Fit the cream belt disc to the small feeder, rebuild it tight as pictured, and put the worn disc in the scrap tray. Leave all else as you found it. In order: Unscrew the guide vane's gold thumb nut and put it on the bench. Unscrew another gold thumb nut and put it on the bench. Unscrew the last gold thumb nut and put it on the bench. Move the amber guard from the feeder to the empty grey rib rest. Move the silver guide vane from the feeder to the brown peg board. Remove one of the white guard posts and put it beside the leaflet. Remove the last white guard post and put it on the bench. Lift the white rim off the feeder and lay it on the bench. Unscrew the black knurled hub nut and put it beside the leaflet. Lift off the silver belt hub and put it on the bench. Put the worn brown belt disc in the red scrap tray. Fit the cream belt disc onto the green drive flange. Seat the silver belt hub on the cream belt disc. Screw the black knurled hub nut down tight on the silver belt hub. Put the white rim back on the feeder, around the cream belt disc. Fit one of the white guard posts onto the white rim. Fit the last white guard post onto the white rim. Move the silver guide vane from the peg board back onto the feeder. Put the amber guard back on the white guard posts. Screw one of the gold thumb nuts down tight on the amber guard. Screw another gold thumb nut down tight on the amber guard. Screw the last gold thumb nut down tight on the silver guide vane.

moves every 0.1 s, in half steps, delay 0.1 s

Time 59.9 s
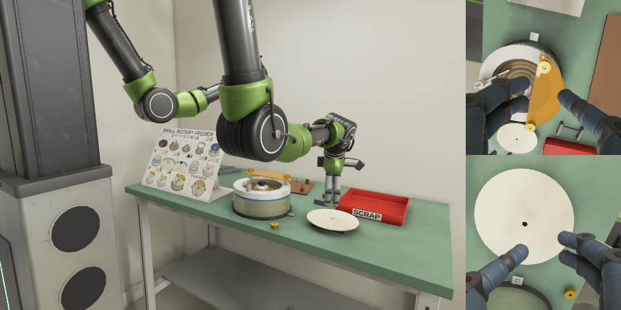C511 R573573455500600500469500405031t500475645i512524647m488524647e505510378 L516538520497600496550505587030t500524645i512477646m488477646e441500459

hold
hold
hold
hold
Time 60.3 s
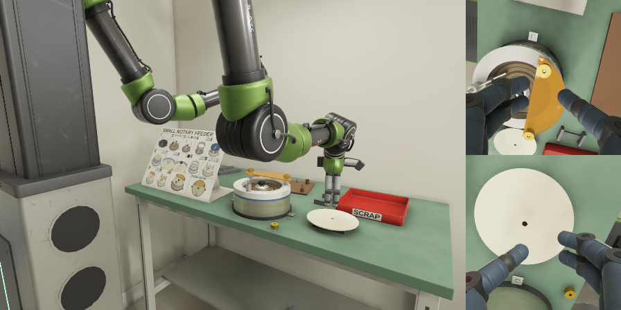C511 R573573455500600500469500405031t500475645i512524647m488524647e505510378 L516543520497600496550505587030t500524645i512477646m488477646e440501458

L498498499
hold
hold
L496496499
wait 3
L496514499
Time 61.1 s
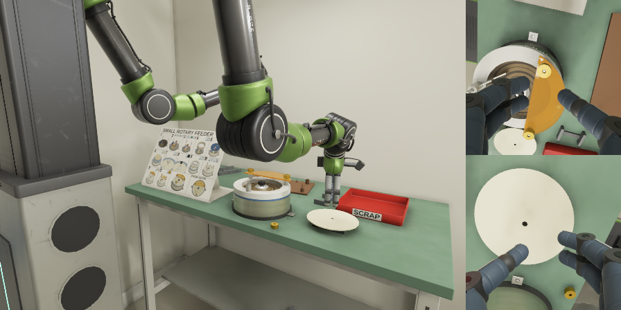C511 R573573455500600500469500405031t500475645i512524647m488524647e505510378 L516543520497600496550505587030t500524645i512477646m488477646e440501458

L497532497
L497550497
L497558497
L496558499
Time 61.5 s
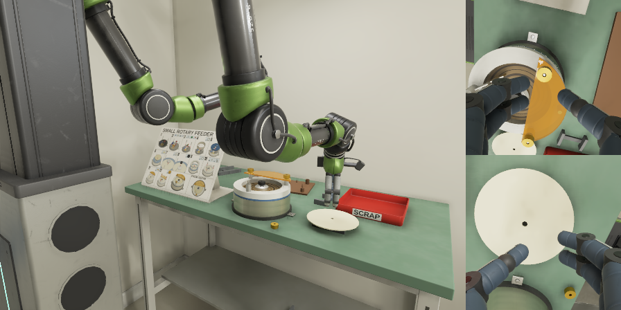C511 R573573455500600500469500405031t500475645i512524647m488524647e505510378 L516548520497600496550505587030t500524645i512477646m488477646e439502457

L496552499
L496534499
hold
hold
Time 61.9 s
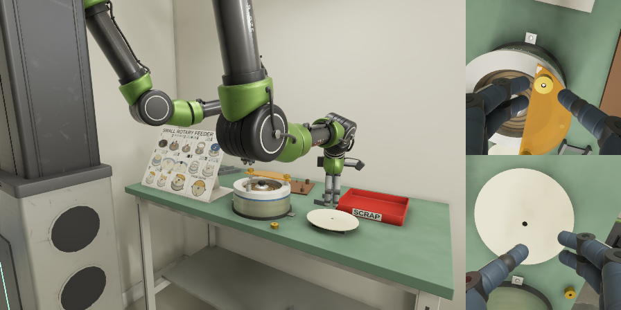C511 R573573455500600500469500405031t500475645i512524647m488524647e505510378 L516556520497600496550505587030t500524645i512477646m488477646e438502457

hold
hold
L499512498
L501526498
L501536498
